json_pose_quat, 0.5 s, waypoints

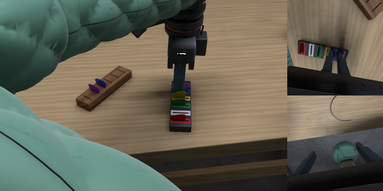R 638 71 217, 0 0 -100, 0 -100 0, 110. L 796 363 34, 1 2 -100, 96 -28 0, 13. Camera 249 529 463, 77 -13 -63, -19 -98 -3
{"right": {"position": [0.638, 0.071, 0.217], "rotation": [0.001, 1.000, 0.000, -0.001], "gripper": 0.110}, "left": {"position": [0.796, 0.363, 0.034], "rotation": [0.007, -0.801, -0.598, -0.011], "gripper": 0.013}}

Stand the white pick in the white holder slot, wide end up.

{"right": {"position": [0.638, 0.071, 0.218], "rotation": [0.000, 1.000, -0.001, 0.000]}, "left": {"position": [0.797, 0.363, 0.035], "rotation": [0.012, -0.802, -0.597, -0.016], "gripper": 0.000}}
